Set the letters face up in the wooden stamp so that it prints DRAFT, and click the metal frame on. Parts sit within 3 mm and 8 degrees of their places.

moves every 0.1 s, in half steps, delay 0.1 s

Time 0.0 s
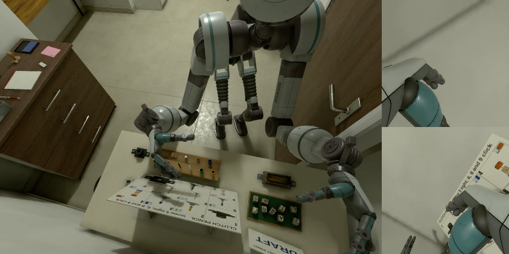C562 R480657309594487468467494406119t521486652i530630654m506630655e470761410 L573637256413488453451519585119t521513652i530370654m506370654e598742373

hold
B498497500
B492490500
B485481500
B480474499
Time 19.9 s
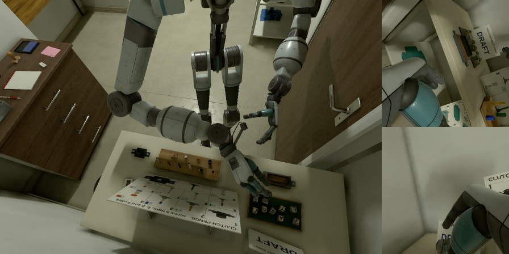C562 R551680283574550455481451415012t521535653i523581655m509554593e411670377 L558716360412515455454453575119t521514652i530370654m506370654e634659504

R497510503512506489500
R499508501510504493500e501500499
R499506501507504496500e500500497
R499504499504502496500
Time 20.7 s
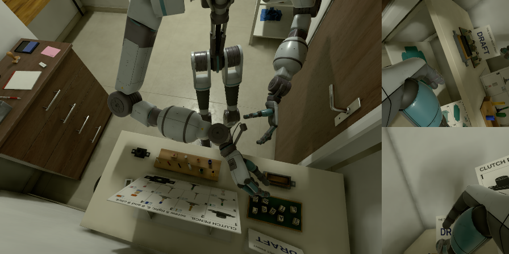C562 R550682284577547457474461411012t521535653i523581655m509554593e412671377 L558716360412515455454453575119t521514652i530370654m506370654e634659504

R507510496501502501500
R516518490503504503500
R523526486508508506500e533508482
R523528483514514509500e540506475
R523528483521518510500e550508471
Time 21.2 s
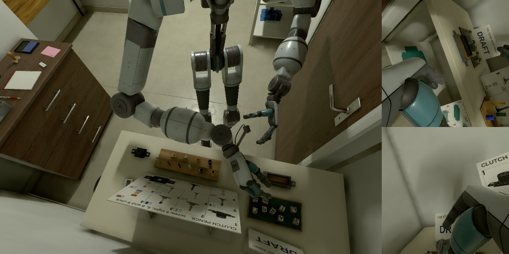C562 R553686282575549456472463411012t521535653i523581655m509554593e415672376 L558716360412515455454453575119t521514652i530370654m506370654e633659504

R524532488525522512500e558514474
R524530488525522512500e564516474
R523528489525524512500e567514477
R519528488527524510500
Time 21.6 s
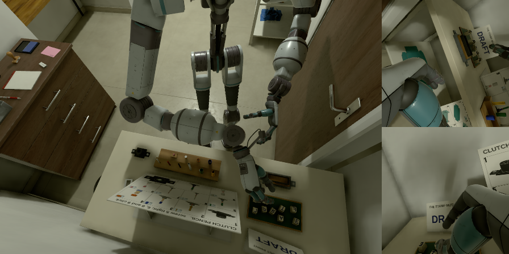C562 R557692279565561455462475411012t521535653i523581655m509554593e426675371 L558716360412515455454453575119t521514652i530370654m506370654e633659504

R519526488527524510500
R517530489527522510500
R517532489527522510500
R513530490524520507500
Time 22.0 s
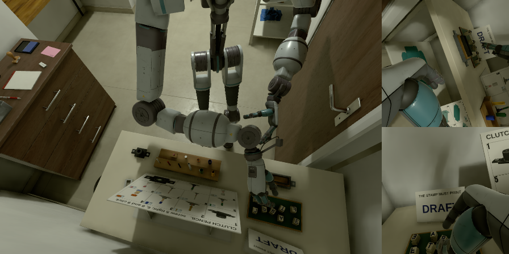C562 R560699277554573458449488415012t521535653i523581655m509554593e440677367 L558716360412515455454453575119t521514652i530370654m506370654e633659504

R513528493520516506500e553504488
R509526494514512503500e536500491
R506522494508506503500
R503514497
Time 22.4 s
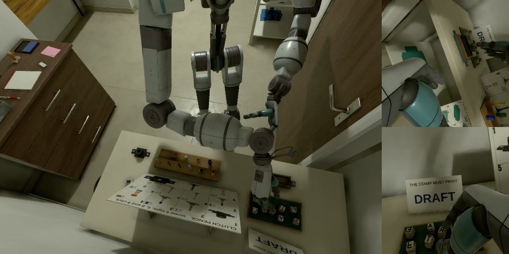C562 R563705275547580463440498420012t521535653i523581655m509554593e450679366 L558716360412515455454453575119t521514652i530370654m506370654e633659504

hold
hold
hold
hold
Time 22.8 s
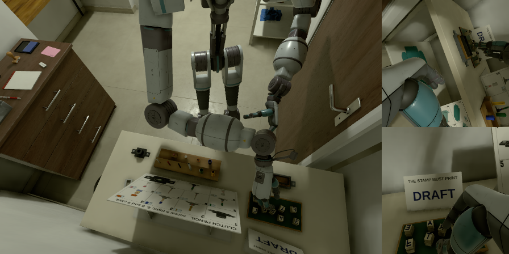C562 R563707275546581464439499421012t521535653i523581655m509554593e452679365 L558716360412515455454453575119t521514652i530370654m506370654e634659504

R506500494500502500500i500499500
R514500489t500501500
R524500485
R529504484501500499500
R530512482
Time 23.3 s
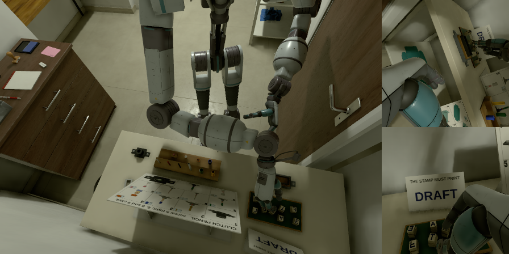C562 R565707273546581463439499421011t521536653i523580655m509554593e455679365 L558716360412515455454453575119t521514652i530370654m506370654e633659504

R530518482
R521522488
R513520493499502499500e511500497
R504516499
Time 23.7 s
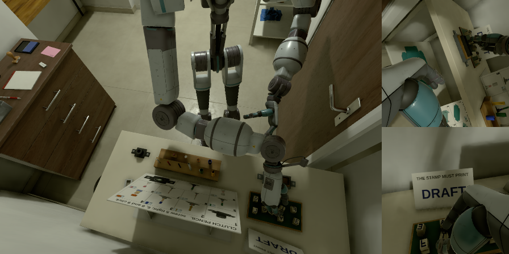C562 R571710270546581464439500421011t521536653i523580655m509554593e461678363 L558716360412515455454453575119t521514652i530370654m506370654e633659504

R501510499
hold
hold
hold
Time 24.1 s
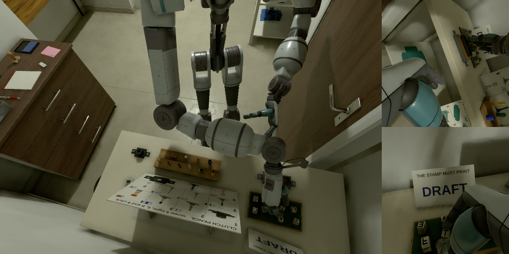C562 R572712269546581463438500422011t521536653i523580655m509554593e462678363 L558716360412515455454453575119t521514652i530370654m506370654e634659504

Rt500501500i500498500
Rt500504500i500495500
hold
Rt500504500i501495500
Rt500504500i501495500
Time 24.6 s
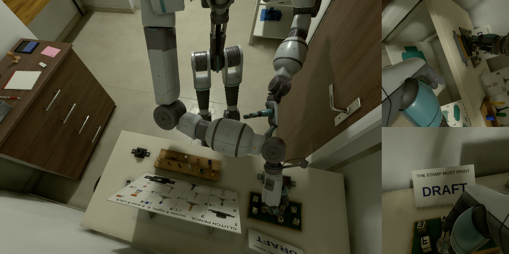C562 R572712269546580463438500422006t522539653i524576655m509554593e462678363 L558716360412515455454453575119t521514652i530370654m506370654e634659504

Rt500502499i500497499
R500502500t501506498i501493497m500500497
Rt501510497i502489496m500499496
R500498500t501511497m500499496
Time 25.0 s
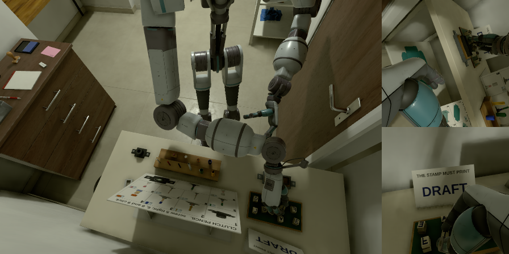C562 R572712269546581463438500422004t522539653i524574655m509554592e462678363 L558716360412515455454453575119t521514652i530370654m506370654e634659504

R500488500m500500496
R500476500m500500496
R501458507500498500500m500500496
R505448520499496501500m500500496e493494490
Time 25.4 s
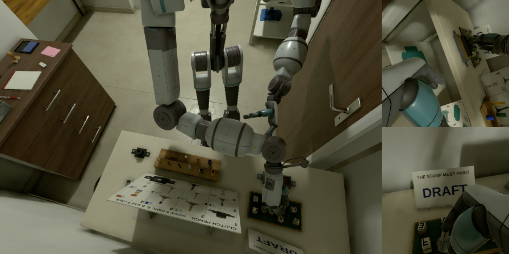C562 R572710269546580463438500422003t522540653i524573654m509554587e462678363 L558716360412515455454453575119t521514652i530370654m506370654e634659504

R512446541493488504500e483494494
R515456561490480507500m500500496e473498501
R517466575486476508500e464502509
R518480580484474507500e462504512
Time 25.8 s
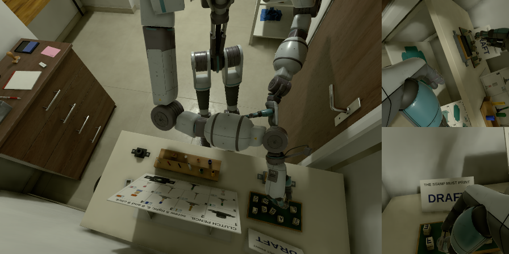C562 R574700277547580463444495417003t522540653i524573654m509554582e459677362 L558716360412514455454453575119t521514652i530370654m506370654e634659504

R520492575483472505500m500501498e460504513
R517502567483472505500e462504512
R512512553484476504500e464502512
R508516537489482503500e470500509
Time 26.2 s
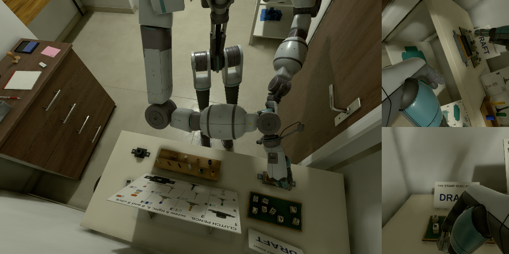C562 R578697292550578463461482410004t522540653i524573654m509555579e451678365 L558716360412515455454453575119t521514652i530370654m506370654e634659504

R505518520493488501500
R503520509
R500516503
hold
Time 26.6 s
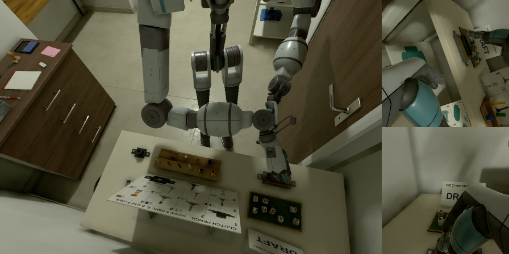C562 R579701297552577463469476408004t522540653i524573654m509555579e447679366 L558716360412515455454453575119t521514652i530370654m506370654e634659504

hold
hold
R504508501492502500500
R507518502484504501500
R508524506487502501500
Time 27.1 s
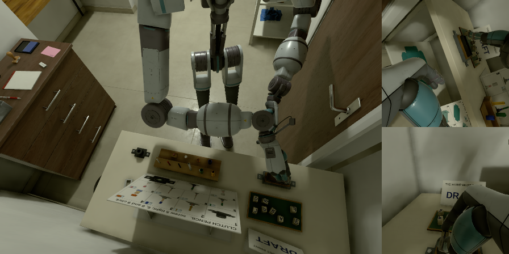C562 R579702297552576461469475408004t522540653i524573654m509555579e448679367 L558716360412515455454453575119t521514652i530370654m506370654e634659504

R506518503
R503510503504500499500
R501504504513500496500e501498496
R500500500524500493500
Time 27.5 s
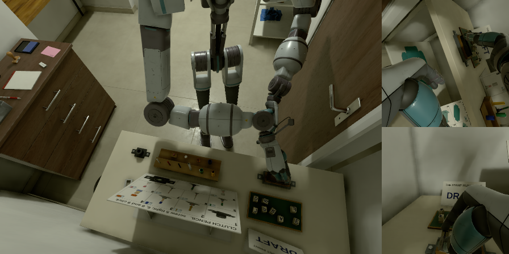C562 R580706298551575458468471410004t522540653i524573654m509555579e449681370 L558716360412515455454453575119t521514652i530370654m506370654e634659504

R497502491531500492500t502511497m500501499
R499504484537500492500e502490482
R499504484534500492500e503488477
R503504489521500496500
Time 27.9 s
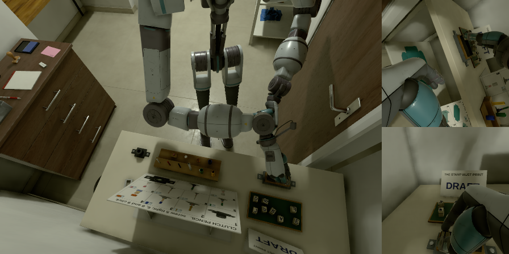C562 R580707297555579472467490406004t522540653i524574655m509556578e449680368 L558716360412515455454453575119t521514652i530370654m506370654e634659504

R503504494
R503506497
R501510499500500500500
hold
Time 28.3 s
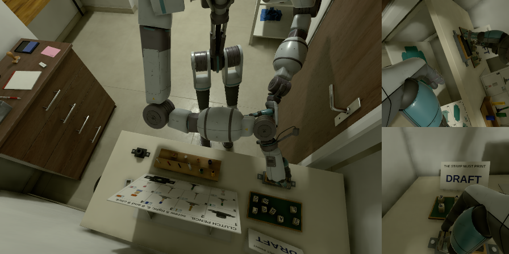C562 R581707296557580480467500406004t522540653i524574655m509556578e450679365 L558716360412515455454453575119t521514652i530370654m506370654e634659504

hold
Rt502508498i501493498
Rt500503499i500498499
Rt500499500i500501500
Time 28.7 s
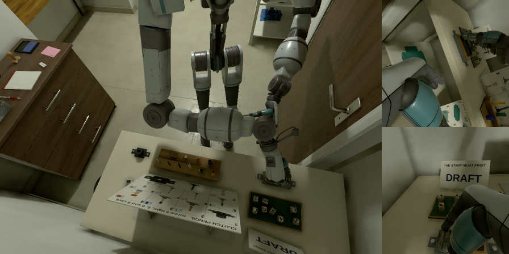C562 R581708296557580480467500406004t522540653i524574655m509556578e450679366 L558716360412515455454453575119t521514652i530370654m506370654e634659504

hold
Rt500499500i500501500
Rt500499500i500501500
Rt500497500i500503500
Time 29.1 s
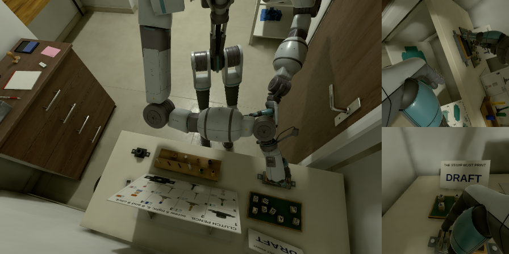C562 R581708296557580480467500406006t522539653i524575655m509556578e450679366 L558716360412515455454453575119t521514652i530370654m506370654e634659504

Rt500496500i499504500
Rt500496500i499504500
Ri499503500
R499498499t500500499
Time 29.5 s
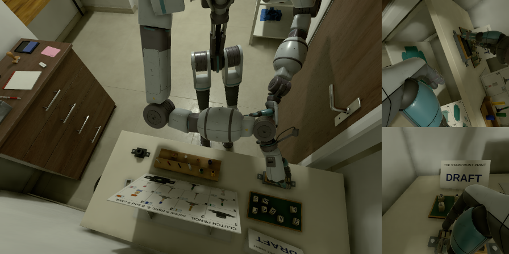C562 R581709296557580480467500406012t522535653i524579654m509556578e450679366 L558716360412515455454453575119t521514652i530370654m506370654e634659504

R500488500501500504500t500502500i500499500
R501478499501498507500t500501500i500501500m500499506
R503472494504496513500m500499507
R502476490505494520500m500500507
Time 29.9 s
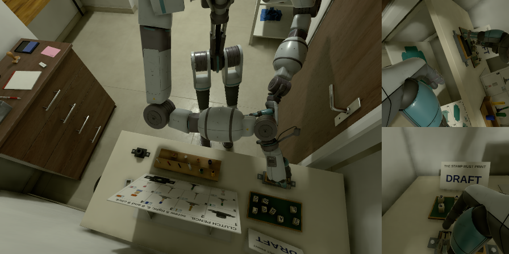C562 R581706295555581481467500406012t522535652i523580654m509556580e451678365 L558716360412515455454453575119t521514652i530370654m506370654e634659504

R503476480508494526500t499499501m500500503e529466450
R505478473507492530500m500500503e536460443
R503480463507492533500m500500503e542458440
R501488460508492534500e543460444
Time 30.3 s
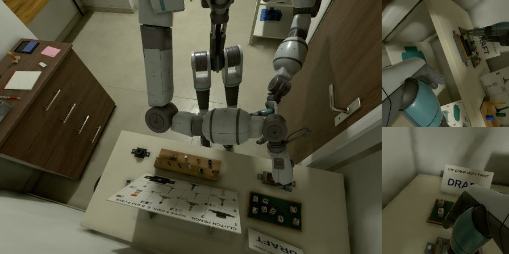C562 R581702292542589486471499404013t521534653i523581654m509555586e456672356 L558716360412514455454453575119t521514652i530370654m506370654e633659504

R501488455507492533500m500500503e545456446
R499488448507492533500e546452447
R500496442507492533500m500500503e546452450
R500498436505492531500e547454454
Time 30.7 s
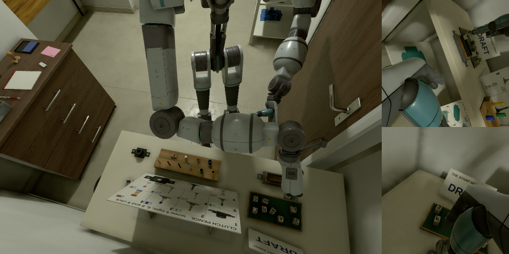C562 R580700283521597492477497403013t521534653i523581654m509555590e464664345 L558716360412514455454453575119t521514652i530370654m506370654e633659504

R500500439504494527500m500500502e542458463
R498502446501496521500e534464472
R498506460500496514500e523476481
R496506470
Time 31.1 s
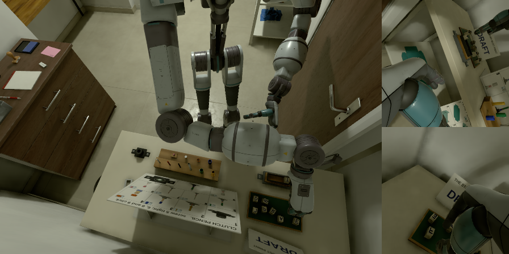C562 R579700272503600496482497402013t521534653i523581654m509555593e473655337 L558716360412515455454453575119t521514652i530370654m506370654e633659504

R497506483500500503500
R499500493
hold
hold
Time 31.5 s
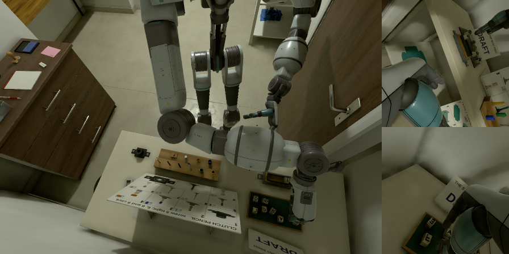C562 R578701267499600496483496402013t521534653i523581654m509555593e475653336 L558716360412515455454453575119t521514652i530370654m506370654e633659504

hold
R507508502
R516518502499502499500
R523530503500504497500
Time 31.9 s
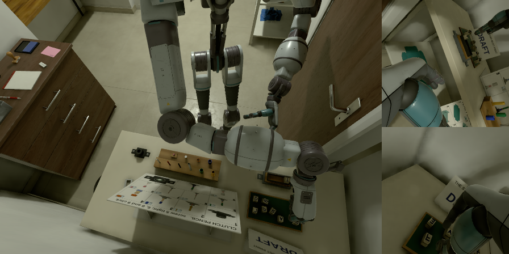C562 R579702268499600496483496402013t521534653i523581654m509555593e475654336 L558716360412515455454453575119t521514652i530370654m506370654e634659504

R523536503499506499500
R518538502
R513534502
R504526501
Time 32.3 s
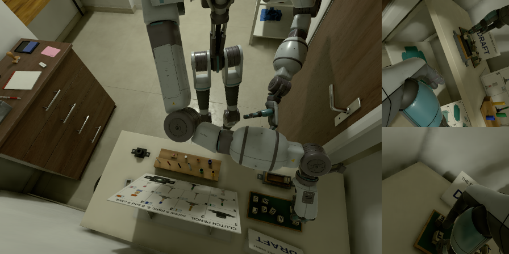C562 R583708268500600496480496402013t521534653i523581654m509555593e480656338 L558716360412515455454453575119t521514652i530370654m506370654e633659504

R501516501
R500508500
hold
hold
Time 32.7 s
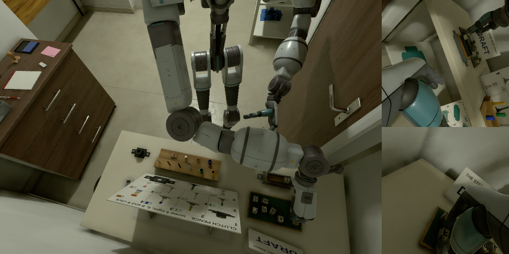C562 R584712268500600495480496402013t521534654i523581654m509555593e481657339 L558716360412515455454453575119t521514652i530370654m506370654e634659504

hold
Rt500503500
Rt500506500i500497501
Rt500506500
Rt500506500i500495500
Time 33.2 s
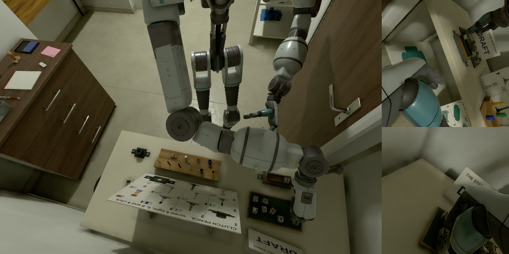C562 R584712268500600495480496402009t521538654i523580655m509555593e481657340 L558716360412515455454453575119t521514652i530370654m506370654e634659504

Rt500505500i501493500
Rt500503499i500495499
R500498500t501506498i501493498m500499497
R500490500m500499496e497492494
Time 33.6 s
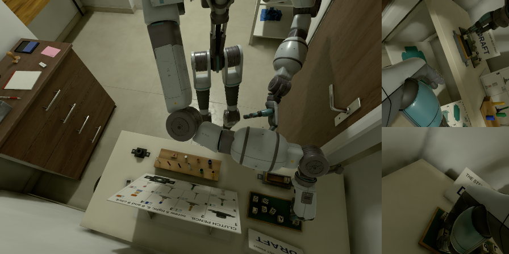C562 R584712268500600495480495402005t521540654i523577656m509555593e481657339 L558716360412515455454453575119t521514652i530370654m506370654e634659504

R500478503t501509498i501492498e496490490
R498460507i501491498m500500496e492488489
R494452514501494499500t501510498i502490498m500500496
R491452517500470497500t501511497i502489497m500500496
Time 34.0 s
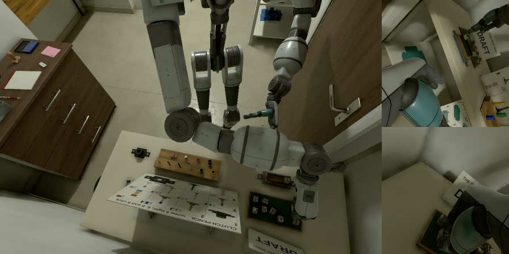C562 R583707269500600495480495402003t521541654i524576655m509554587e480656338 L558716360412515455454453575119t521514652i530370654m506370654e634659504

R490464521499444496500t501512497m500500496
R488476525493428496500t501513496i501488496e393484484
R487480527487422493500t502514496i502487496m500501497e384478487
R488484528480422491500e384476492
